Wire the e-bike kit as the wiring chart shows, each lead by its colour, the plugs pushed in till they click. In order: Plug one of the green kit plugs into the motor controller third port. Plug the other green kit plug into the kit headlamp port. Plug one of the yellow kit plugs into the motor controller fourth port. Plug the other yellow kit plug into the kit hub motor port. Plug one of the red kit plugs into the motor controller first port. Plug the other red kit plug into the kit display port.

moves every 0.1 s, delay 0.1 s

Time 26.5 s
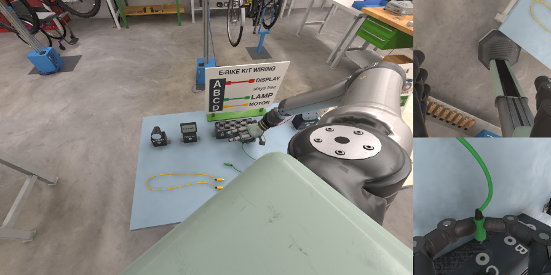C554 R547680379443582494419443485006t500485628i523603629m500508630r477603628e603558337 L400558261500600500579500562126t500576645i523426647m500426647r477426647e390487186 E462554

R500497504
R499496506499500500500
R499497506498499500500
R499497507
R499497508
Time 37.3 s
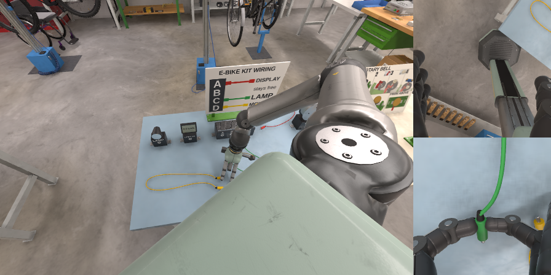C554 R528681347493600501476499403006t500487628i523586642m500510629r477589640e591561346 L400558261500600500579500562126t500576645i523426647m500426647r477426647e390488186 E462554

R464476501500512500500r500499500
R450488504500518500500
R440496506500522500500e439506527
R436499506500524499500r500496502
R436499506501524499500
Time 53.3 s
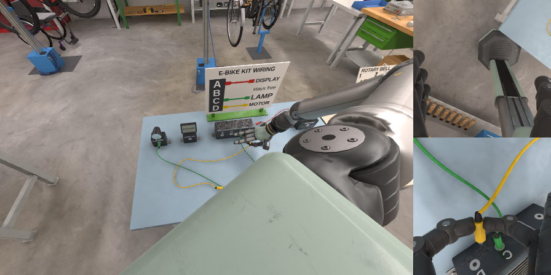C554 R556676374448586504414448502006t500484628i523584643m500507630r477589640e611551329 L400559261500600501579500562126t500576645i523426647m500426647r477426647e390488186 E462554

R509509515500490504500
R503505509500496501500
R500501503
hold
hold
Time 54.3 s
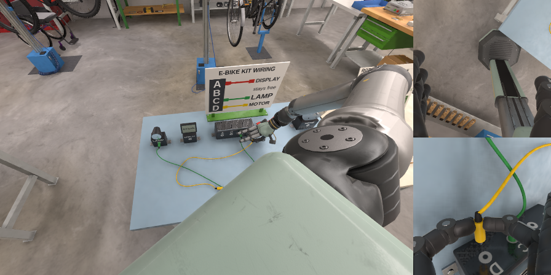C554 R561680381443582494419443487006t500484628i523584643m500507630r477589640e605559335 L400559261500600500579500562126t500576645i523426647m500426647r477426647e390488186 E462554

R499499498
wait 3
Ri500506496m500478484r500505496
hold
Rr500505496
Ri500506496r500505496
hold
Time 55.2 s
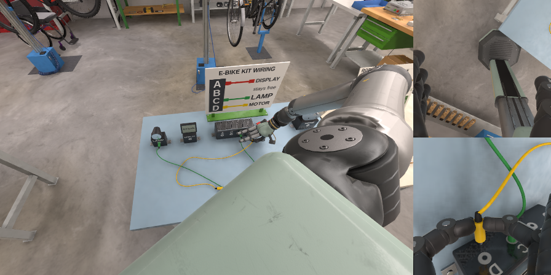C554 R561681381443582494419443487006t500484628i523585642m500507630r477590639e605559335 L400559261500600500579500562126t500576645i523426647m500426647r477426647e390488186 E462554

hold
Ri500506496
hold
hold
R499497501500499500500
R499496503
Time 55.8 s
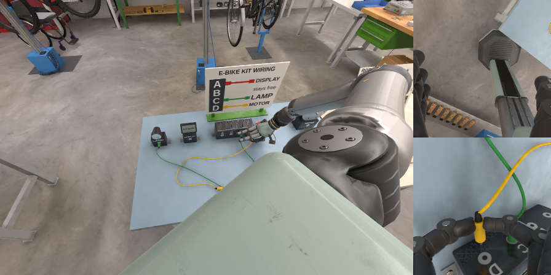C554 R561681381443582494419443487006t500484628i523592638m500507630r477590639e605559335 L400559261500600500579500562126t500576645i523426647m500426647r477426647e390488186 E462554

R499496505500499500500
R499497506
R499497506
R499497506499500500500
R499498505
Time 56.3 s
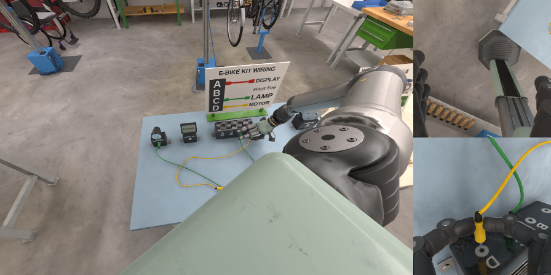C554 R560679384443582493419443486006t500484628i523592638m500507630r477590639e604559336 L400559261500600500579500562126t500576645i523426647m500426647r477426647e390488186 E462554

R498499504
R499499504
R499498505
R498498506
R498499507
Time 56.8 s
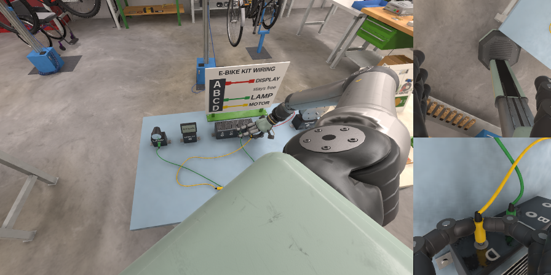C554 R560679387443582492419443487006t500484628i523592638m500507630r477590639e602561338 L400559261500600500579500562126t500576645i523426647m500426647r477426647e390488186 E462554

R498499509
R498498510
R498498511
R498498512
R498499509
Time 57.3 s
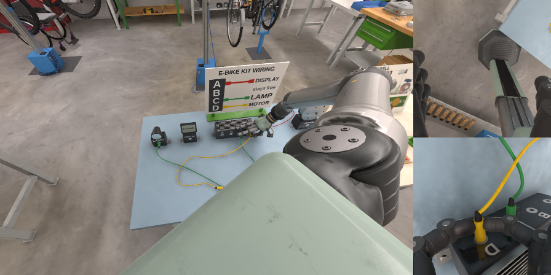C553 R559679390443582492419443487006t500484628i523592638m500507630r477590639e600562340 L400559261500600501579499562126t500576645i523426647m500426647r477426647e390488187 E462554

hold
hold
hold
R499498503
R500498498
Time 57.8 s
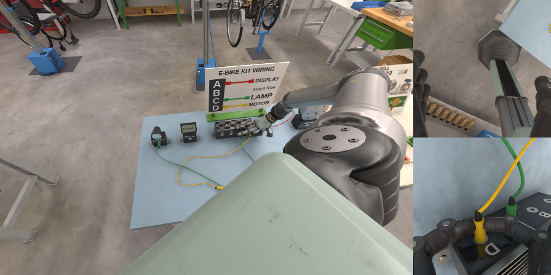C553 R559679391443582492419443488006t500484628i523592638m500508630r477590639e600563340 L400559261500600501579499562126t500576645i523426647m500426647r477426647e390488187 E462554

R500499497
hold
R499498498
hold
hold
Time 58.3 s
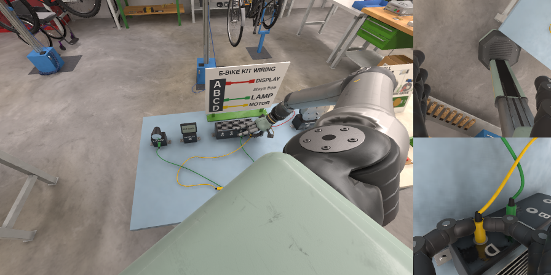C554 R560679389443582493419443487006t500484628i523592638m500507630r477590639e601561338 L400559261500600500579500562126t500576645i523426647m500426647r477426647e390488186 E462554

hold
R499499499t500511494i500504497m500483489r500504497
R499499500t500504498i500501499m500493497r500502499
Rt500499500i500499500m500499500r500501500
Rm500500499
Rt500499499i500499501m500500499
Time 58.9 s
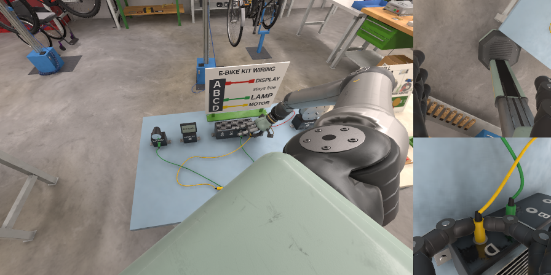C554 R559679389443582492419443487008t500483629i523593637m500508631r477591639e601562338 L400559261500600501579500562126t500576645i523426647m500426647r477426647e390488186 E462554

R500499499m500501499
R502495498t500497500m500502500
R504491496t500494500i500503498m500509500r500505496
R504486490t500490500i500506495m500513500r500506496
R503483483500501499500t500489500i500505496m500514500r500511491
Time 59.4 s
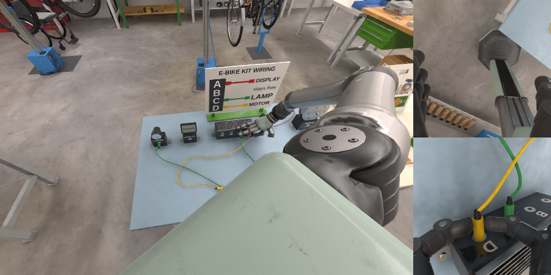C554 R560678388443582492419443487014t500480628i523593637m500511630r477589640e602560337 L400559261500600500579500562126t500576645i523426647m500426647r477426647e390488186 E462554

R495485472501506498500t500489500i500504497m500513500
R486489463501512495500t500489505i500504497m500512501r500507494
R478491453500519492500t500491506i500504497m500510502r500504496e522480473
R471492448499525489500t500495504i500504496e520485475
R466494445498529488500t500499501i500504496m500503502r500504497
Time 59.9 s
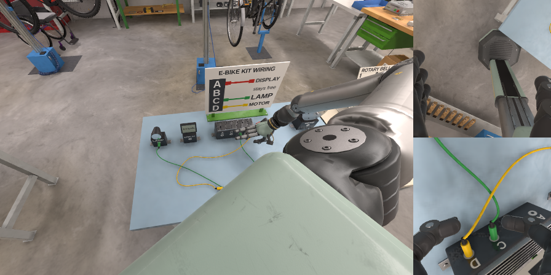C554 R555671373450586503414449502048t500465631i523598633m500530631r477595636e613548326 L400558260500600500579500562126t500576645i523426647m500426647r477426647e390487186 E462554

R465496445496531488500t500501499
R466500445494531488500i500502498r500505496
R466501448494530488500t500501499i500505496r500504496
R470503453494527490500r500504496
R474506459493524492500r500504496
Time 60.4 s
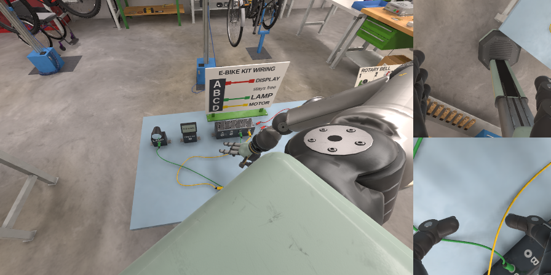C553 R537670344477596516421472554052t500464632i523597634m500533633r477599633e612551328 L400558261500600500579500562126t500576645i523426647m500426647r477426647e390488187 E462554

R475509460493524493500r500504496
R474512461492525493500i500502498r500507494e442538540
R474516462491525493500e437539535
R477517467492523494500r500504496e446539521
R482516472493519496500i500502498e461531510
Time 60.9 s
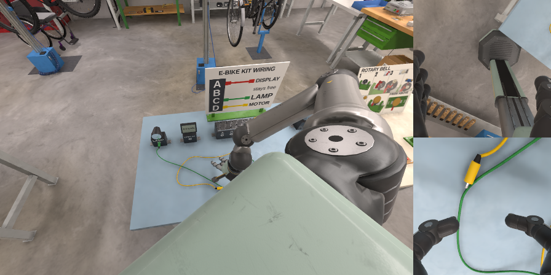C554 R523677322495600508453491588051t500465631i523601631m500533633r477601630e586570347 L400559261500600501579500562126t500576645i523426647m500426647r477426647e390488186 E462554

R489512481495512498500i500503497
R495508490498506499500
R499503495499502500500
hold
hold
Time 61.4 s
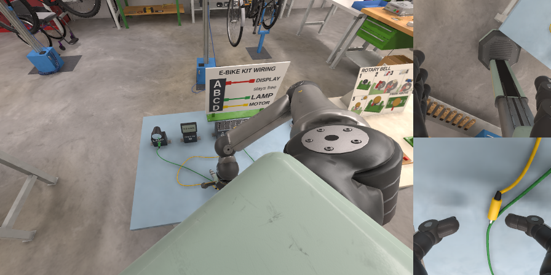C554 R518682313500600501471499596051t500465631i523601631m500533633r477602629e575579350 L400558260500600501579499562126t500576645i523426647m500426647r477426647e391488186 E462554

R500500500
hold
R499501499
R498503498
R497504498
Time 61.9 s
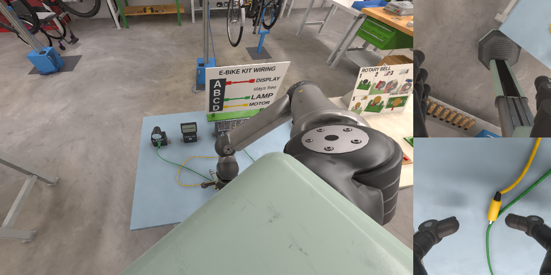C554 R517683313500600500471500596051t500465631i523601631m500533633r477602629e575580350 L400558261500600500579499562126t500576645i523426647m500426647r477426647e391488186 E462554

R496503499
R496503499
R498504499500501500500
R499505499
R499505499
